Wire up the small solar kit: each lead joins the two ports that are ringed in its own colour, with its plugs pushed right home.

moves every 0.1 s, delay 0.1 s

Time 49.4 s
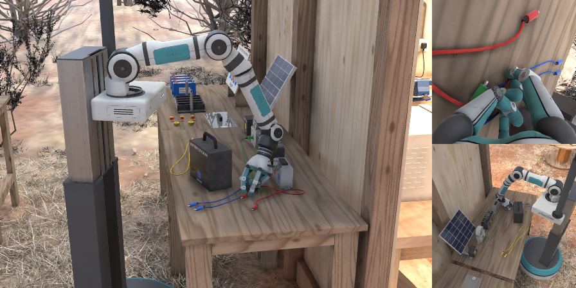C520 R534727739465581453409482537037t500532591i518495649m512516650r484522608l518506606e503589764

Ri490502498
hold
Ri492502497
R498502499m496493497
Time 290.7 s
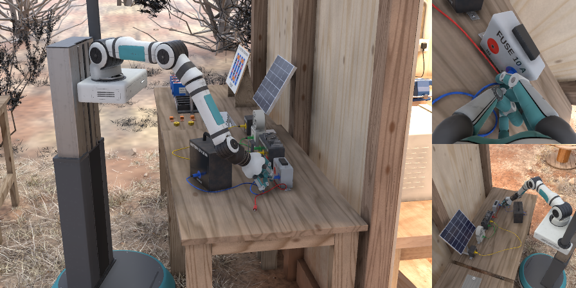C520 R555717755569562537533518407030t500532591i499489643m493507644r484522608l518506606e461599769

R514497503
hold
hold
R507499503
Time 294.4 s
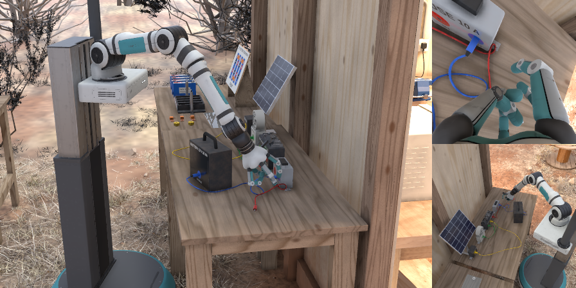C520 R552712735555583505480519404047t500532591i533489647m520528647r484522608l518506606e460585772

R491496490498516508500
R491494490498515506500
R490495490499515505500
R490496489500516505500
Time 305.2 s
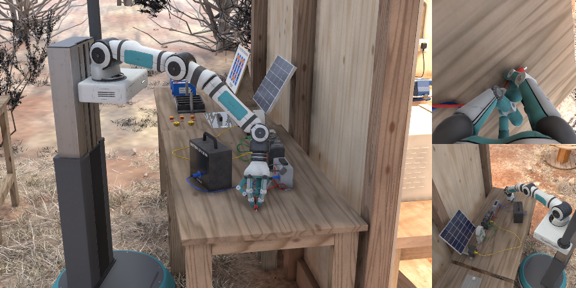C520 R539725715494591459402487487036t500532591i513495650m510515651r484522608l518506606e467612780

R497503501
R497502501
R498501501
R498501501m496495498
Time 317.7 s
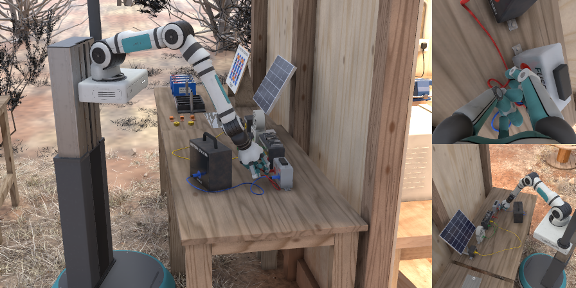C520 R547719772547585525541505409035t500532591i517494649m510514649r484522608l518506606e465582782

Ri492505499m496492498
Ri491506497m495489496
Ri492506497
R499499501500501500500i493506496m497490496
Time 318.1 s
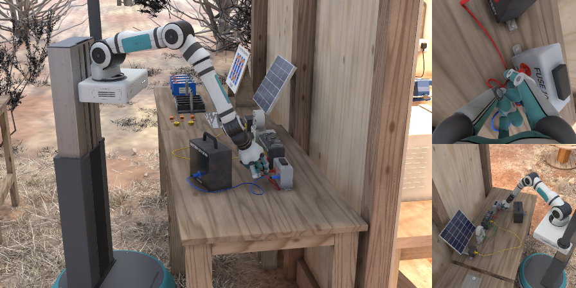C520 R547718772547585525541505409032t500532590i513494651m507512650r484522608l518506606e465582782

R501498500500501498500
R503498501500501496500
R504498501501502494500
R504498501501502493500
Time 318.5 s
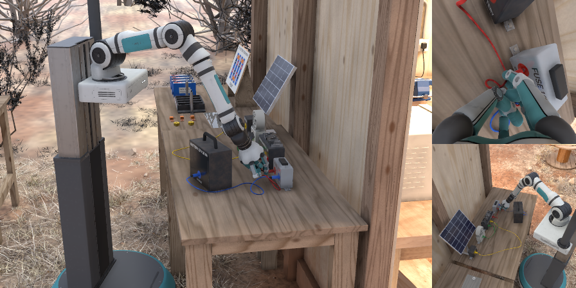C520 R548718772549583525539504408031t500532591i510493650m503510649r484522608l518506606e465582782

R505498500501502493500
R505498500501502494500
hold
Ri503509500m506494500
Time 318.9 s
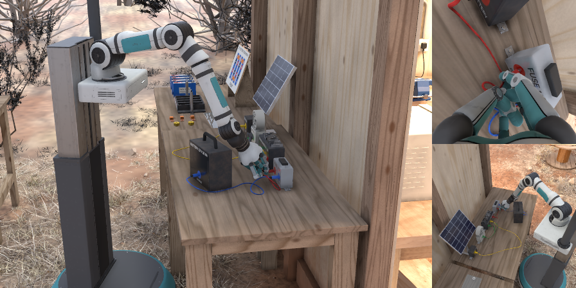C520 R550718772557578524537502407029t500532590i505491647m499508647r484522608l518506606e465583782

Rm506495500
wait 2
R505497501
R507496501
R509496501
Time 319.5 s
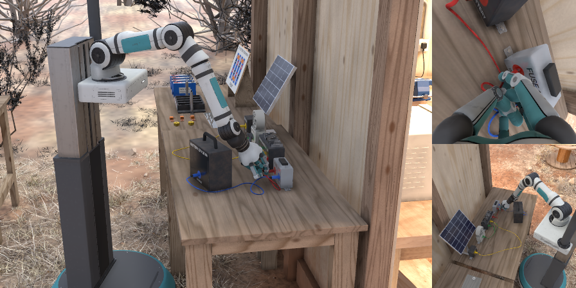C520 R550718772558578524537502407029t500532591i503491646m498508647r484522608l518506606e465583782

R510496500
R510496500
R510496501
Rm510497502
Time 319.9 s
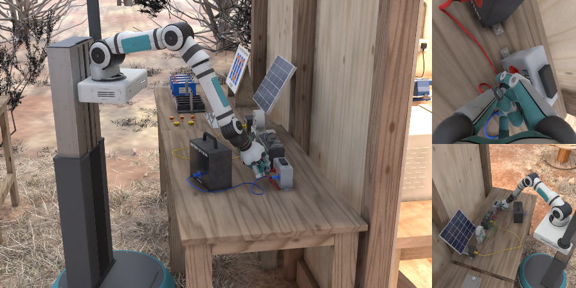C520 R552717772558578524537502407029t500532590i500489644m494507645r484522608l518506606e465583782

Ri510510504m512498503
Rm513499504
hold
Ri511510505
hold
R506498501
R502499501
R498500500
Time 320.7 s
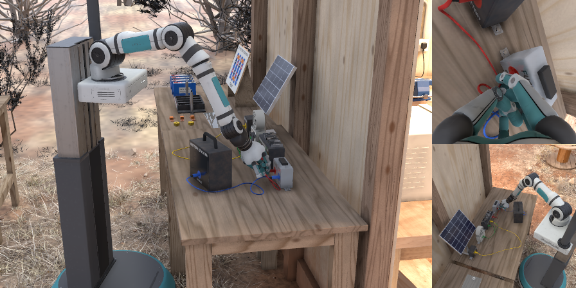C520 R552717772558578524537502407030t500532590i499490644m494507645r484522608l518506606e466584782

R494501500
R492502500
R491502500i502508500m505494499
R490502500i497508498m500492497
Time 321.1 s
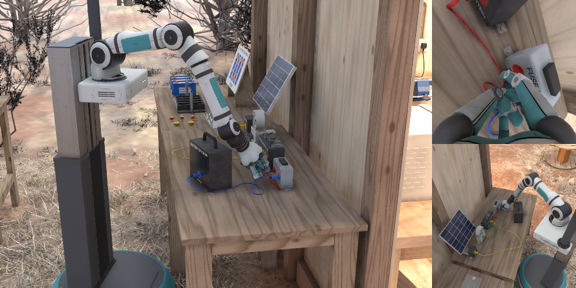C520 R550718772558578524537502407031t500532591i509493649m503510649r484522608l518506606e465583781

R492501500i494506496
hold
hold
hold
Ri508498501m505506501
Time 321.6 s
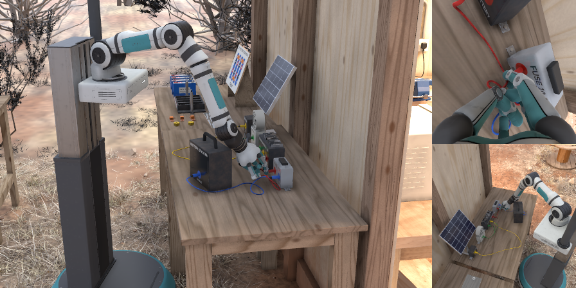C520 R548718772558577524537501407031t500532590i511494650m505511650r484522608l518506606e464582781

Rm506506501
Ri508499501m506506501
Ri508499500m506506500
Ri508498500m505506500
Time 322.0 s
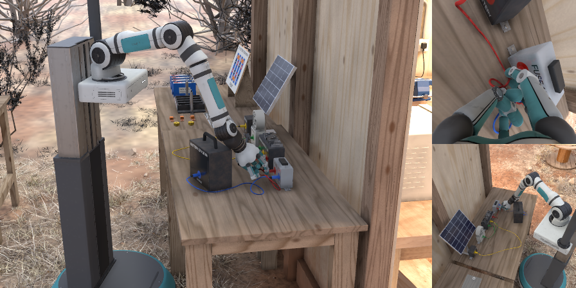C520 R547718772558578524537502407036t500532591i518493651m510516651r484522608l518506606e464582781

Ri508498500m505506500
Ri508498499m505506499
Ri508498499m505506499
Ri508498499m505506499
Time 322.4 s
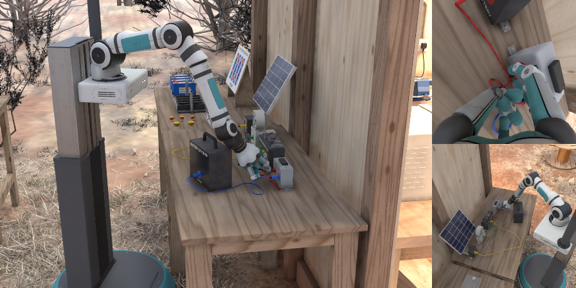C520 R547718772558578524537502407042t500532591i527491650m516523650r484522608l518506606e464582781

Ri507498498m505506499
Ri503499498m503504498
Ri501500498m501501498
R499497501m500500498
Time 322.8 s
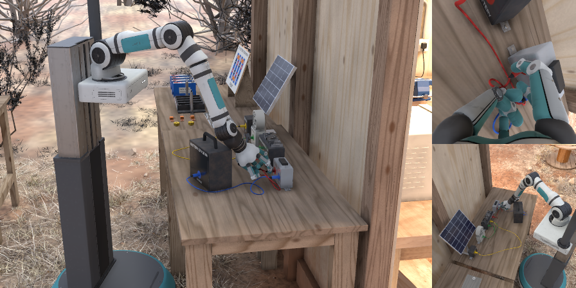C520 R547718772558578524537502407047t500532590i533489648m520528648r484522608l518506606e464582781

R497488506500498501500
R495477514501495504500
R495471527501491507500
R496472538500488510500
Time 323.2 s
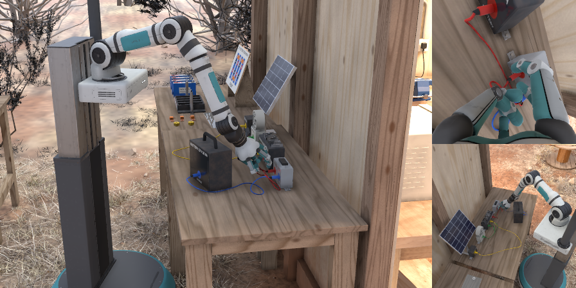C520 R546712776554580528541504409046t500532591i533489647m520528647r484522608l518506606e463577782

R498475539497487512500
R500478534494488513500
R503478525490490512500
R507476516487492510500
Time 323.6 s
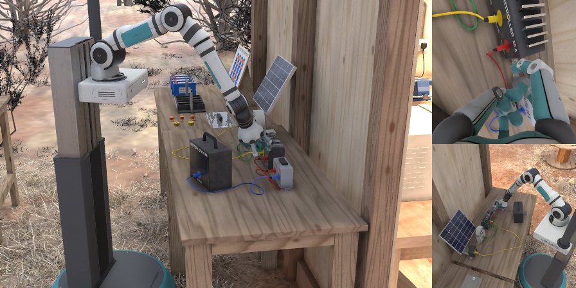C520 R545703790537588531554507416046t500532590i533489647m520528647r484522608l518506606e463567793

R512467508484495504500
R513458501483499497500
R499457489489504491500
R484461477497508487500
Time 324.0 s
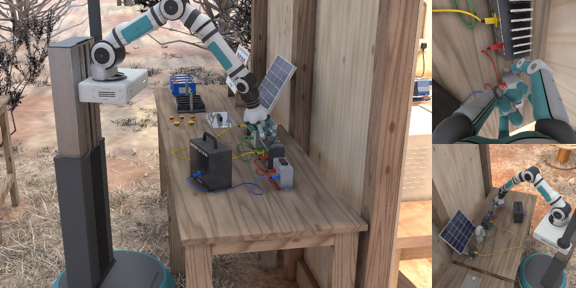C520 R550687794532594510560489420046t500532591i533489647m520528647r484522608l518506606e461557803

R482467464503509487500
R490473458507509489500
R499485464513508491500
R504494475517507492500
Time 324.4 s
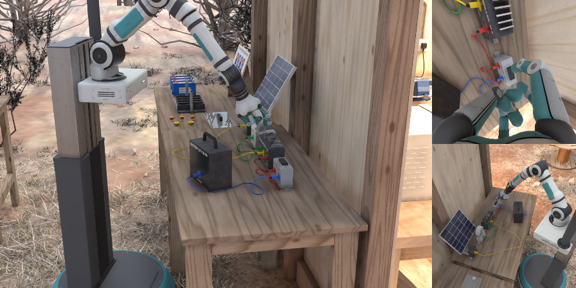C520 R545675781548588509547483413046t500532590i533489647m520528647r484522608l518506606e450545799

R504499483516506493500
R502499487513505494500
R499500493507503497500
hold
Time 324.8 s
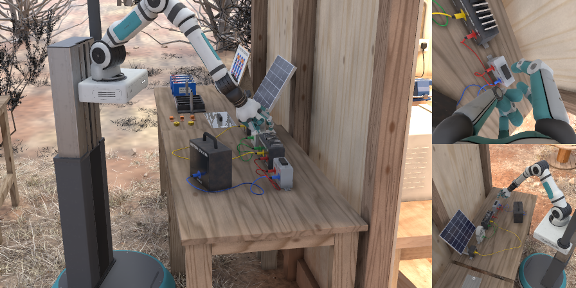C520 R547673772558578524537501407046t500532591i533489647m520528647r484522608l518506606e449549790

hold
hold
R499499500
hold
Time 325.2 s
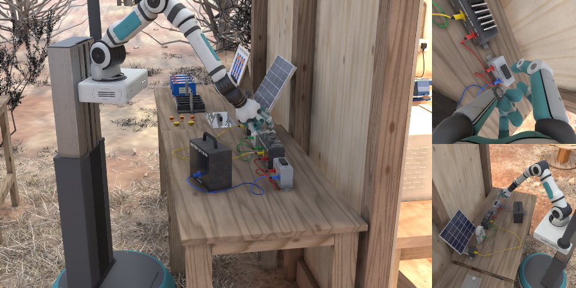C520 R547673772558578524537501407046t500532590i533489647m520528647r484522608l518506606e449550789

hold
hold
hold
hold
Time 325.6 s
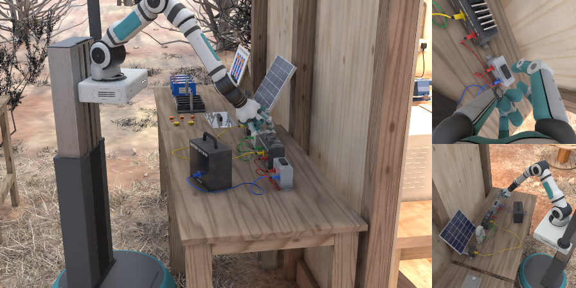C520 R547673772558578524537501407046t500532591i533489647m520528647r484522608l518506606e449550789

hold
hold
hold
hold
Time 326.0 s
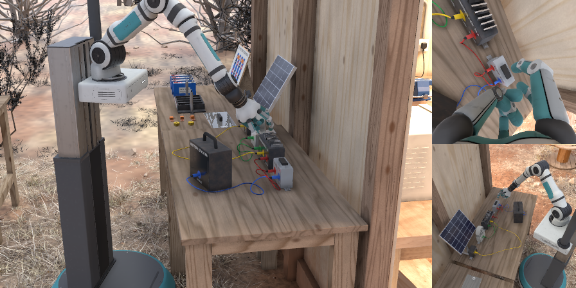C520 R547673772558578524537501407046t500532591i533489647m520528647r484522608l518506606e449550789

done
